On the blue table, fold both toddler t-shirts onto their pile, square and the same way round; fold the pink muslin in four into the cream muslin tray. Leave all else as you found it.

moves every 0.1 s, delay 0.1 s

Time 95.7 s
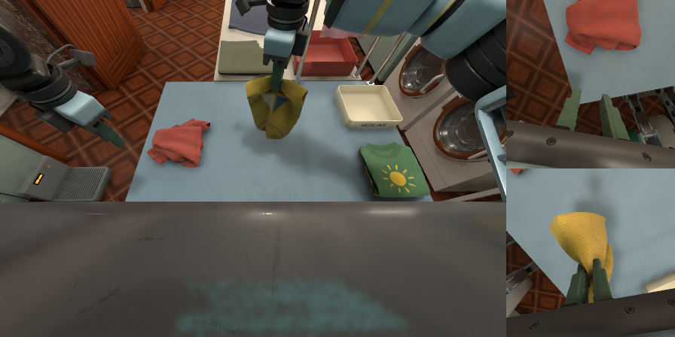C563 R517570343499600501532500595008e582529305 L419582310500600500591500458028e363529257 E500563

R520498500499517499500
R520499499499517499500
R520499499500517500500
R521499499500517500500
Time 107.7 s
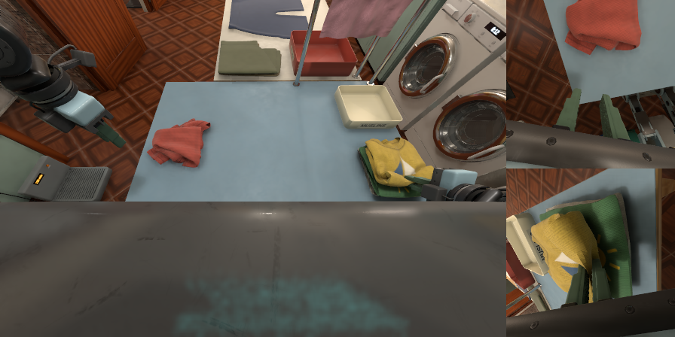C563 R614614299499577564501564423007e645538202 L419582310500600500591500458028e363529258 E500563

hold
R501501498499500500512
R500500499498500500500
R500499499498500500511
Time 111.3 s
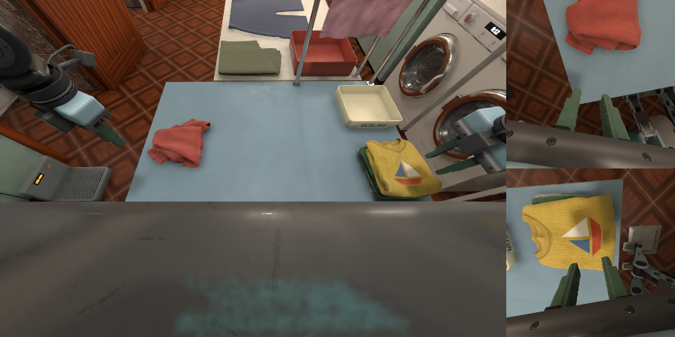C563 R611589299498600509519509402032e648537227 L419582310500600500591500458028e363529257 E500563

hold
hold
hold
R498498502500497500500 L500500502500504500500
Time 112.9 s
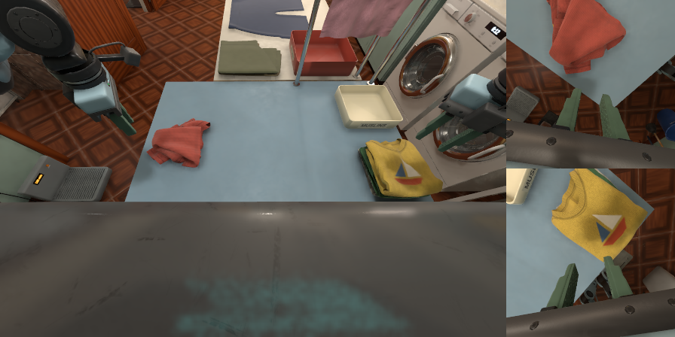C563 R601578309499600502579502439038e645539246 L425582321493600499540502408028e371526271 E500563

R491495507499482499503 L508500510500518502500
R490497507500482499500 L509500510499518502500
R490497507502482500503 L509500510498517503500
R489497507503482500500 L510501510497517504500
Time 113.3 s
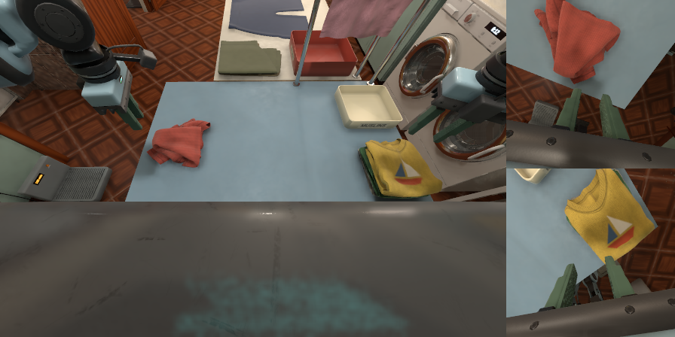C563 R598577312500600501591501460042e643539251 L428582325490600499517501402028e374526275 E500563

R488498507504482500500 L512502510496517505500
R488498507505483501500 L513503511496517505500
R488498507505483501503 L514504511496517505500
R488498507505483501500 L515504510496517505500e522495518
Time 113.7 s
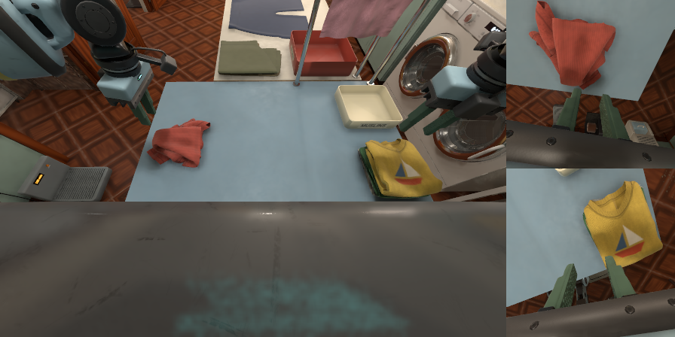C563 R592576315498600508599503488045e642539254 L434583330482598496489494401028e383525285 E500563

R487498507505482501500 L516505510496517505500
R487498507505482500500 L516505511496517505500
R486498507506483500503 L516506511496518505500
R486499506505483501500 L516506510496518505500
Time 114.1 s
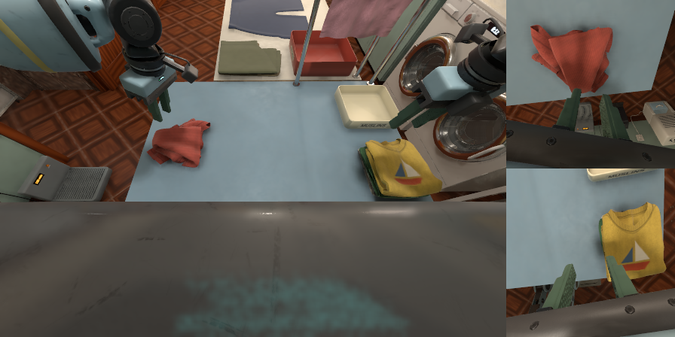C563 R587575318495599514599503512048e641539256 L440585334475597496468487406028e391524291 E500563

R486499505505482501500 L516507509497517505500
R486499505505482501500 L516507508497517505500
R487499505505483501500 L516507508496517505500
R487500505505483501500e499498502 L514507507495517505500
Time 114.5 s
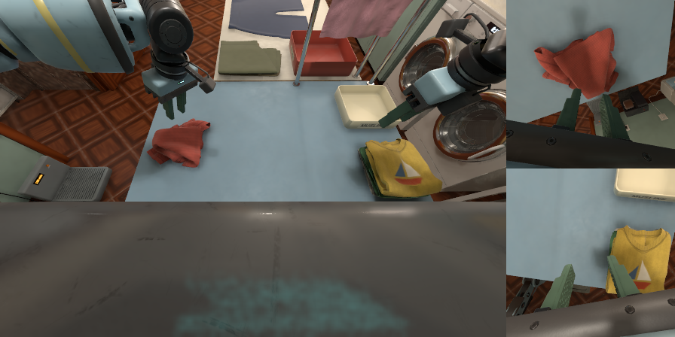C563 R581574321489597520591502540048e640540258 L447588339466594498443478421028e403525298 E500563

R486500505505483502504 L513507507495516506500
R486500504505483504500 L513507506494515506500
R487501504504483505500 L513508506493514506500
R487501504504483506500 L512509505492513506500
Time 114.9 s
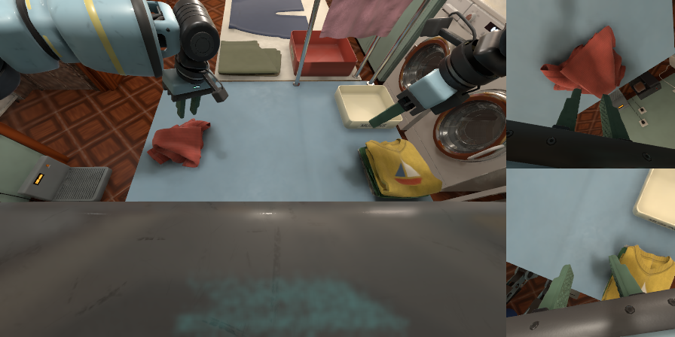C563 R575575323479595523578502562052e640540258 L453591342458591498430465438028e413527302 E500563

R486500504504483506503 L512509505492513507500e527503508
R487501504504483506500 L512510505492513507500e528503507
R487502504504483506500 L512510505492513506500
R486501503504483507500 L511511505492513506500
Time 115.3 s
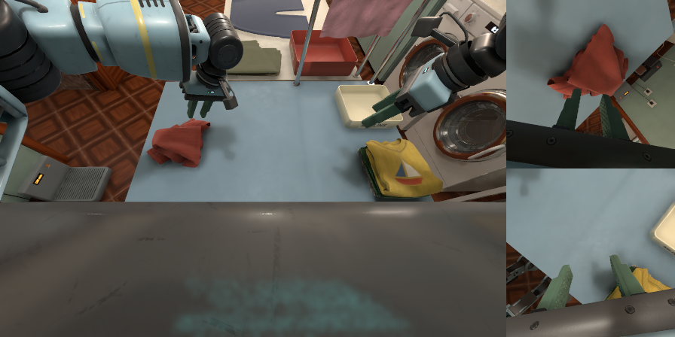C563 R569575324466591522559503580055e640542259 L458595344449586496423452458028e424529305 E500563

R485502503504483507503 L511513504492513507500
R486502503504483506500 L511513504492514507500
R487502503504483506500 L511512504492514506500
R486502503504484506500e497503506 L510513503493513506500
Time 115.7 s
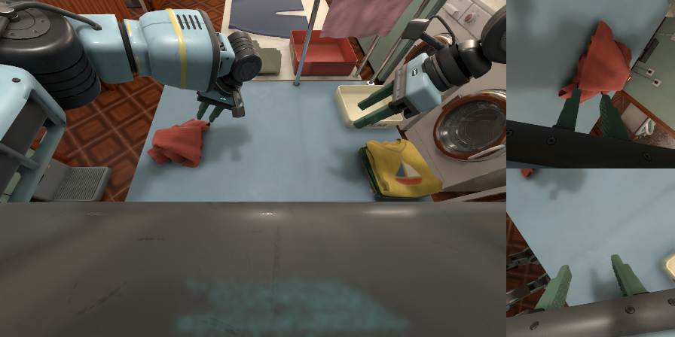C563 R564576325454587517540503592058e639544260 L462600345441580496422441477028e433532307 E500563

R486503502504484506500e496503507 L510513503493512506500
R489502501503486505500 L508511502494511505500
R492502501502490504503 L505507502496508504500
R496501500501495502500 L503504500498504502500
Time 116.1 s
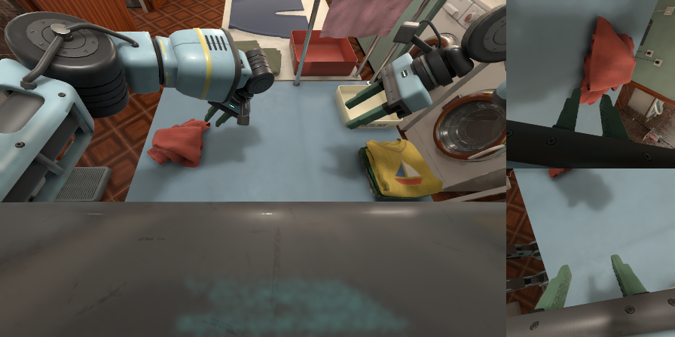C563 R558577326444582510517500598059e637546263 L466605347434575499425434498028e443537307 E500563

R498500500
hold
hold
hold
hold
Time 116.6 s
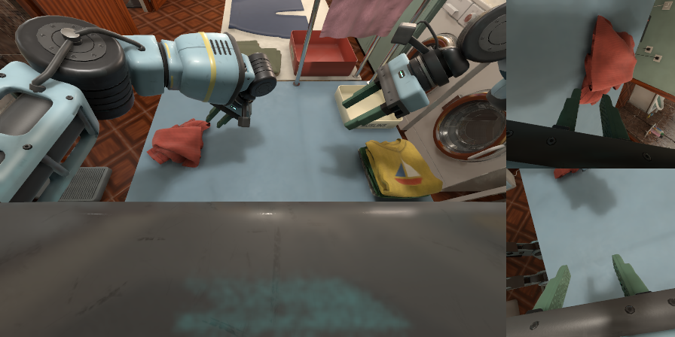C563 R558577326443582509516500599061e637546264 L466605346433574500426433499028e443538307 E500563

L499505497500500501500
L499510494500500502500
L498515491500500503500
L498517489500500504496
L497520489500500505500
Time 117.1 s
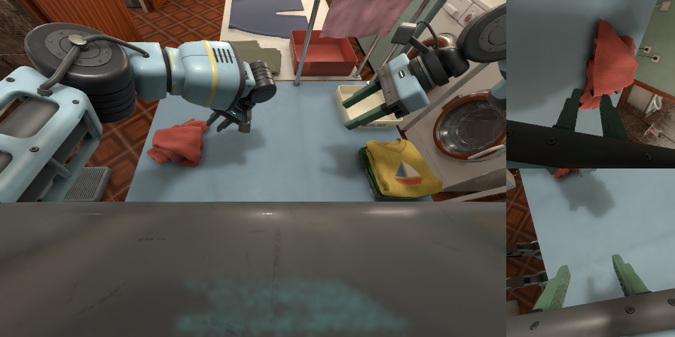C563 R558577326443582509516500599061e637546263 L466610344431572499428431499028e444541307 E500563

L495521490500500504497
L493520492500500503500e501510499
L491519493500500502500e498507499
L491515495500500502500
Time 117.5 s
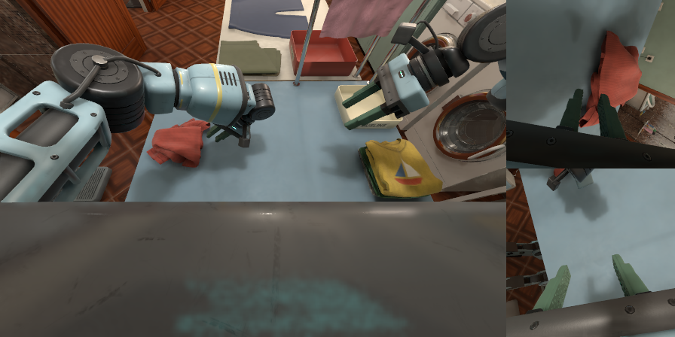C563 R558577326443582509516500599061e637546263 L463619340427568500432427499023e445546306 E500563

L492512497
L496506499
hold
hold
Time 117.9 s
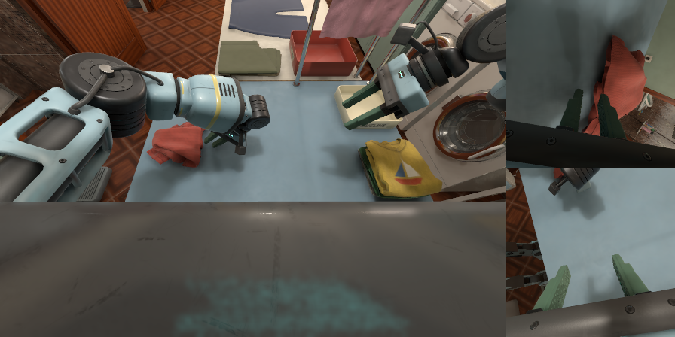C563 R558577326443582509516500599061e637546263 L461623339426567500433426499023e444548306 E500563

L499501500499500500497
L498503500500500501500
L497505500500500502496
L496506499500500503491
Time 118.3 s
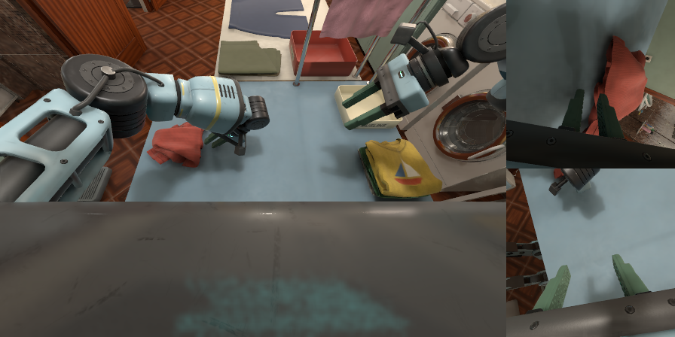C563 R558577326443582509516500599061e637546264 L460624338425566499434425499016e444549306 E500563

L495505499500500503500
L495505500500500503500
L495504500500500502500
L494503500500500502500
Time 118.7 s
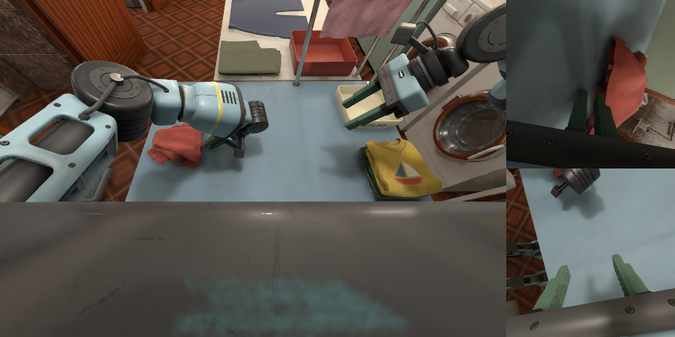C563 R558577326443582509516500599061e637546264 L458626338422563499437422499010e445551306 E500563

L492504500
L490504500500500501503
L488504500500500501503
L486505500500500501495
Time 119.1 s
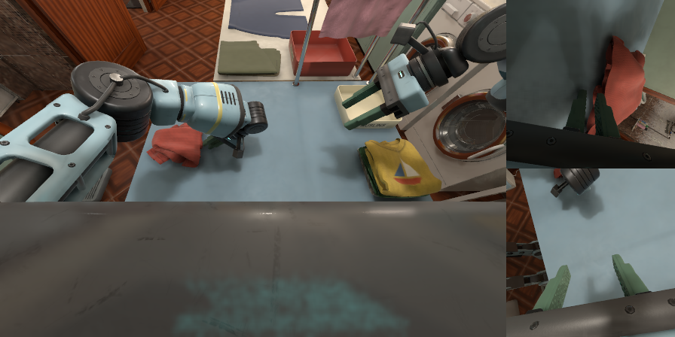C563 R558577327443582509516500599061e637546264 L457625338422562499438422499013e444551306 E500563

L486505500
L485506500
L486506500
L487506500
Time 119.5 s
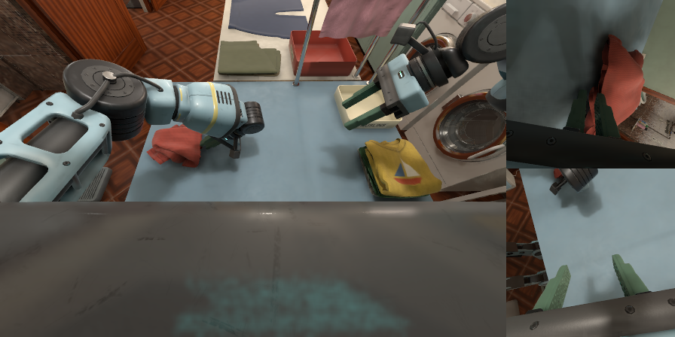C563 R558577327443582509516500599061e637546264 L453626338421562499438421499006e441550306 E500563

hold
L494503501
hold
hold
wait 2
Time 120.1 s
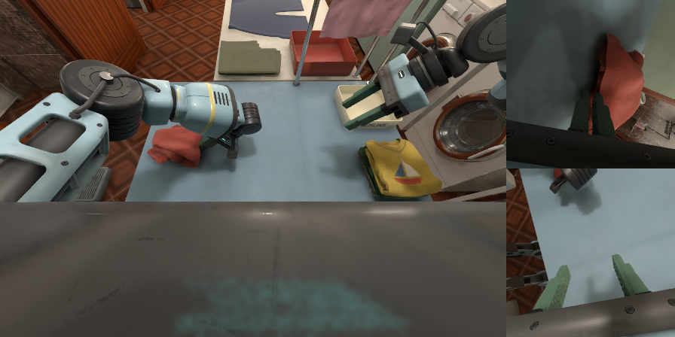C563 R558577327443582509516500599061e637546264 L453626338421562499438421499007e441550306 E500563

L494502500
L493502500
L492501501
L493501501500500500503
R500500500 L493500501
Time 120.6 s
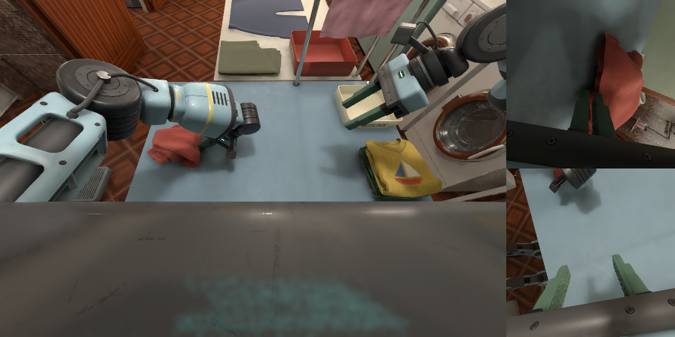C563 R558577326443582509516500599061e637546264 L451626338421562499438421499007e439550306 E500563

L495500500500500500503
L494500500
L494501500
L494500500
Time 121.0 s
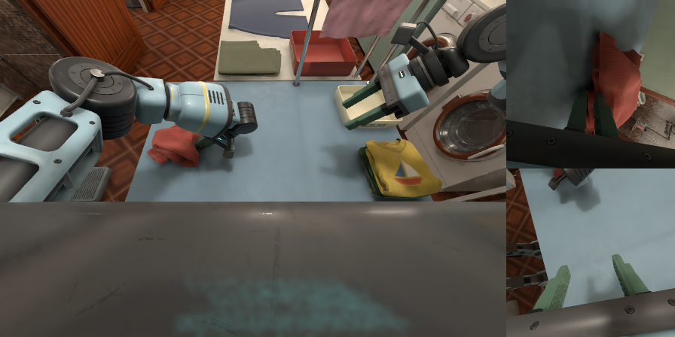C563 R558577326443582509516500599061e637546263 L450625338421562499438421499012e438549306 E500563

L495500500500500500504
L496499501
L496500501
L496500500
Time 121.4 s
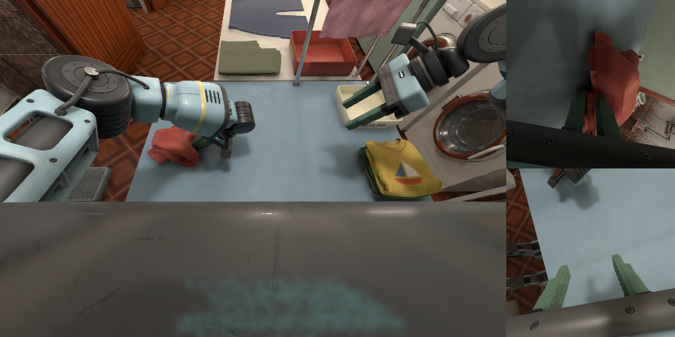C563 R558577326443582509516500599061e637546264 L448625338421562499438421499016e436549306 E500563

hold
L500500500
hold
L502500500
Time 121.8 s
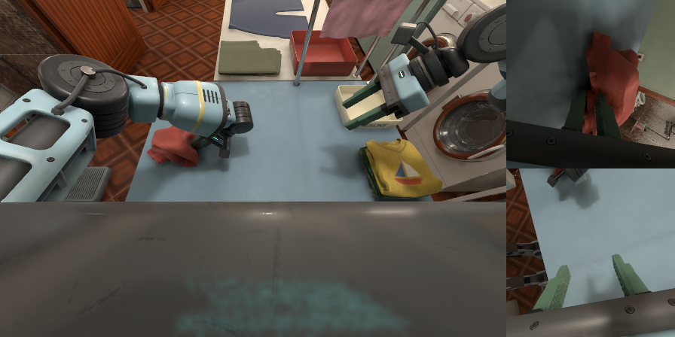C563 R558577326443582509516500599061e637546263 L447625338421562499438421499016e435549306 E500563

L506500500
L512500500
L514499500
L514498500500500500506
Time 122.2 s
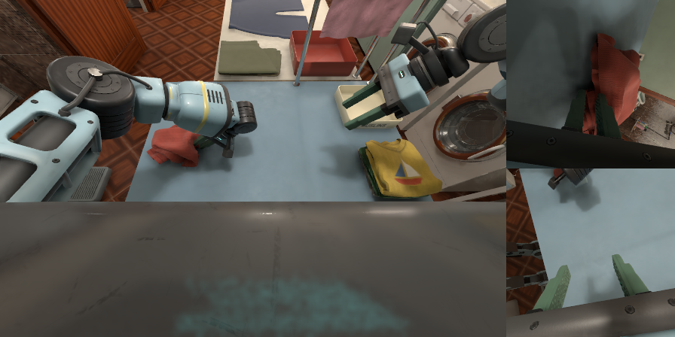C563 R558577326443582509516500599061e637546263 L451625338421562499438421499016e439549306 E500563

L513497502500500498500e510497500
L513496504500500496507
L512494508500500496500
L511495508500500496500
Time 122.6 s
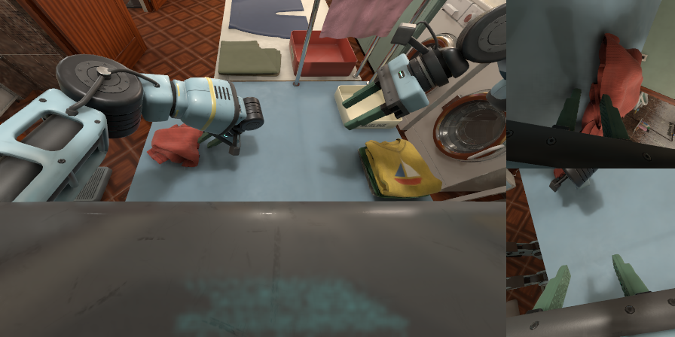C563 R558577327443582509516500599061e637546264 L457623340424565499435424499028e442548306 E500563

L506496506500500497500
hold
hold
hold
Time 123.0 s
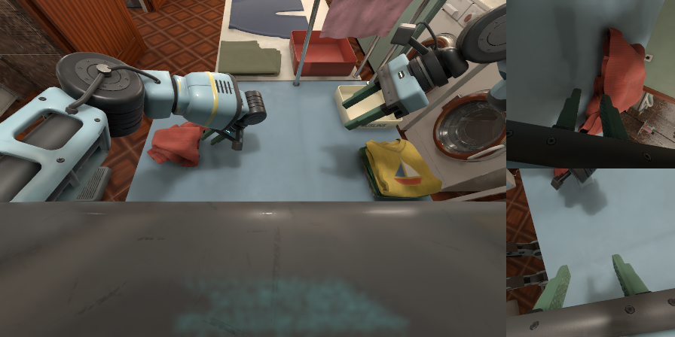C563 R558577326443582509516500599061e637546264 L458622342426567499433426500028e443548306 E500563

L499496501501500497500
L498491502500500493504
L496487503500500489500
L494486503500500486503
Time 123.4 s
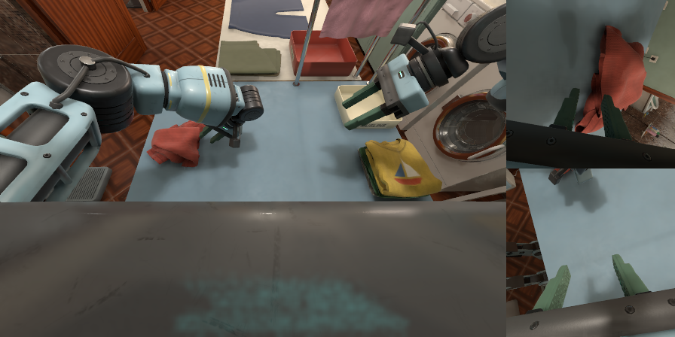C563 R558577326443582509516500599061e637546263 L457619342432574499426432499032e436544307 E500563

L493486503500500485500
L492489503500500485500
L491494504500500485500
L490498504500500484500e466493493
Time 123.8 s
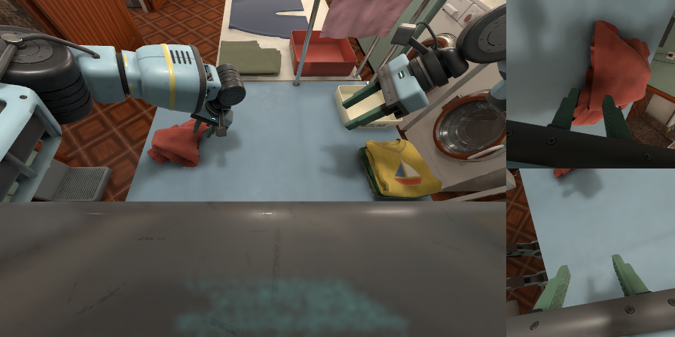C563 R558577327443582509516500599061e637546263 L454614344450587500413450499035e421539305 E500563

L487500503500500484500
L486499503500500485500
L488500503500500485500
L492502502499500486500
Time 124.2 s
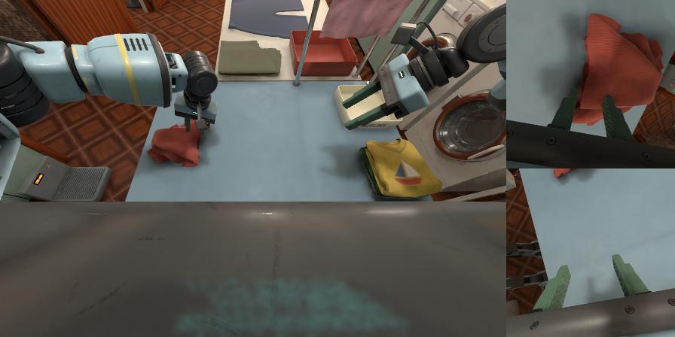C563 R558577326443582509516500599061e637546263 L449614345472596500404472499035e406538301 E500563

L496510501499500491500
L499518500
L500522500
L500520500
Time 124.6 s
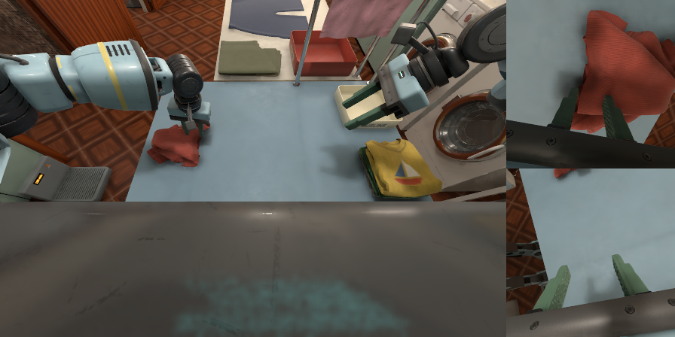C563 R558577326443582509516500599061e637546263 L447619345480598500402480499035e403541299 E500563

L500512500
hold
hold
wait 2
L499501500
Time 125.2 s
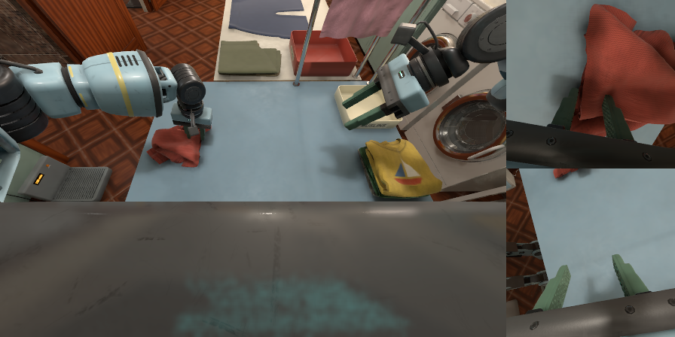C563 R558577326443582509516500599061e637546263 L447624345479598500402479499035e404544299 E500563

L498501500500500500493
L498502500
L498502500500500500490
L498502500500500500494
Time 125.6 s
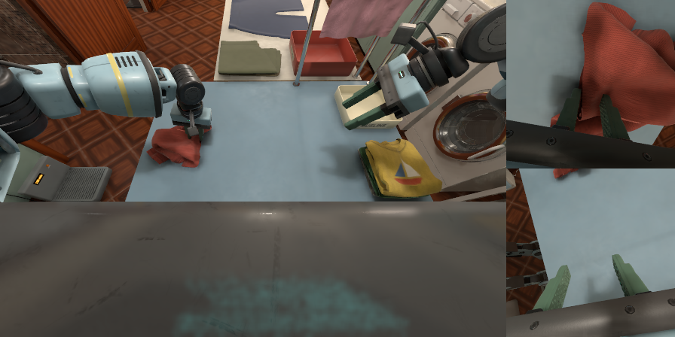C563 R558577326443582509516500599061e637546263 L447624345479598500402479499025e403544299 E500563

L498502500500500500490
L498501500
L498500500500500500492
L498500500500500500492
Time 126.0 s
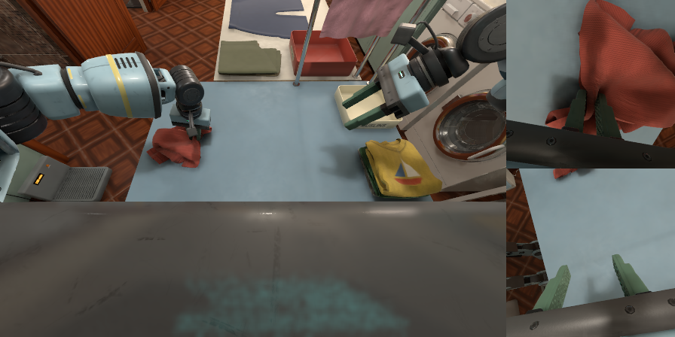C563 R558577326443582509516500599061e637546263 L446624345479598500402479499008e403544299 E500563

L498500500
L498501500
L498501500
hold
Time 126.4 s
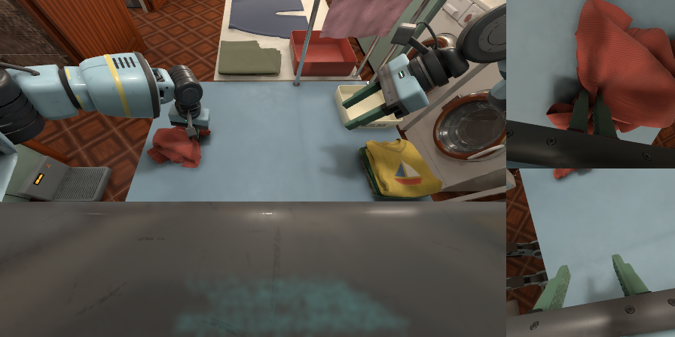C563 R558577326443582509516500599061e637546263 L445624345479598500402479499008e402544299 E500563

hold
L500500500
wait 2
L499494500e499493500
L498487500500500499500
L497478500500500498500
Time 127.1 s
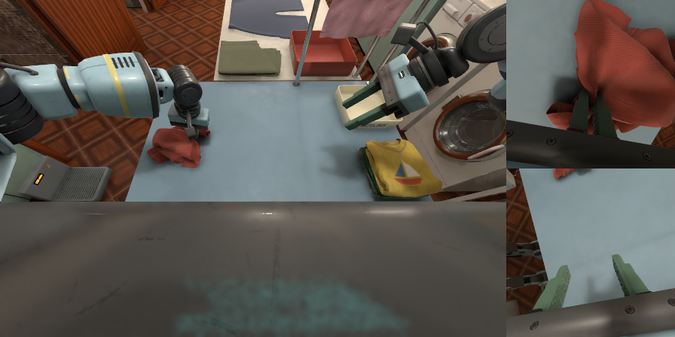C563 R558577326443582509516500599061e637546263 L445624345479598500402479499008e402543299 E500563

L497472500500500497500
L498469501500500497500
L499469500500499497500
L499470500500498497500
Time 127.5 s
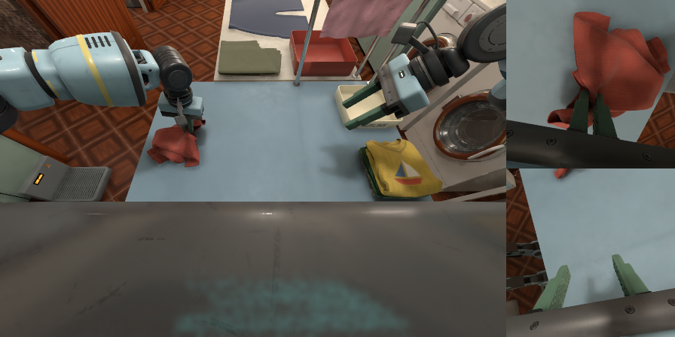C563 R558577326443582509516500599061e637546263 L444611345484599500401484499008e397536296 E500563

L500470500500497496500e493484495
L502470499500494496500
L503470498500492496500
L505471498500491495500
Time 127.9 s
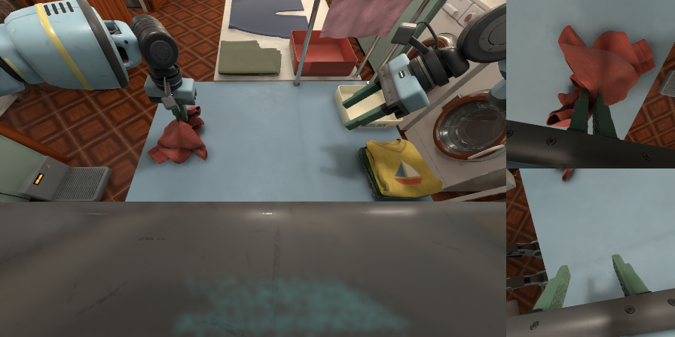C563 R558577326443582509516500599061e637546263 L444599345489599500401489494008e395532294 E500563

L507470498501491495500
L509470496501491495500
L510471496501491496500
L509477497500493497500e501487498
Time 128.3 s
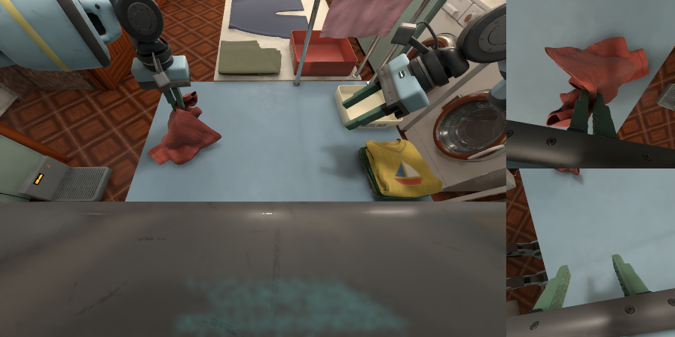C563 R558577326443582509516500599061e637546263 L448585343497600500402497479008e393526292 E500563

L507484498500495497500
L504492499
L501498499
hold
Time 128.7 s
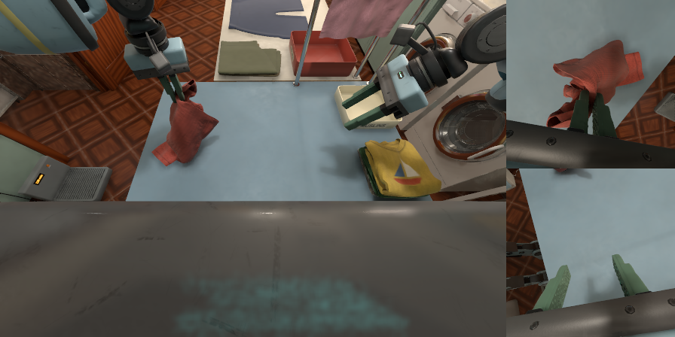C563 R558577327443582509516500599061e637546264 L450580343500600500404500473008e393524292 E500563

hold
hold
hold
hold
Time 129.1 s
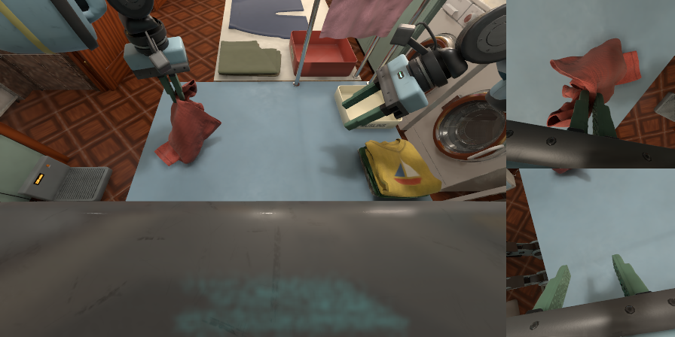C563 R558577327443582509516500599061e637546264 L450580343500600500404500473008e393524292 E500563

hold
R499500500500500500497
R492500502500499501497
R483501504500498503497
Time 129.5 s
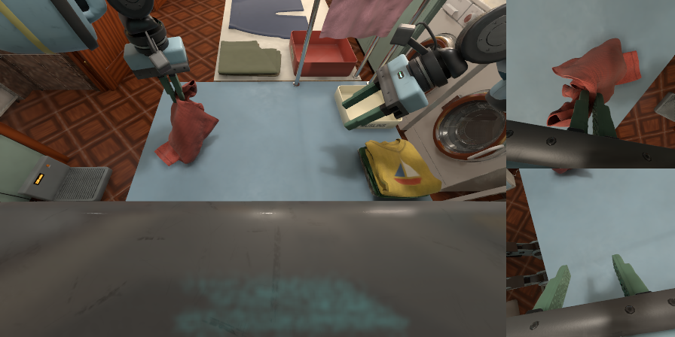C563 R557577327443582509516500599058e637547264 L450580343500600500404500473008e393524292 E500563

R472502506500497505500
R464502507501497506500
R461503508501497506500
R461504508501496506496
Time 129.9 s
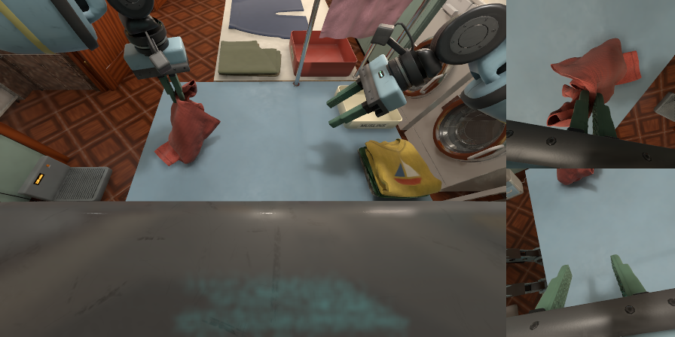C563 R545578329437577507512500599057e631550273 L450580343500600500404500473008e393524292 E500563

R461505509501496506500e481509523
R462506509501496506500e480508522
R463506510500497506500
R463506510500497507496
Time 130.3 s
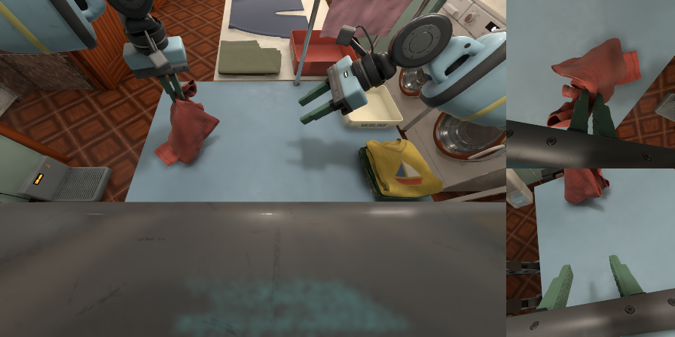C563 R528580333430572504506500600053e622554282 L450579342500600500404500473008e393524292 E500563

R463508510501497506500
R463508510501498505500
R464509510500499504500
R465511510500499503500e474507516
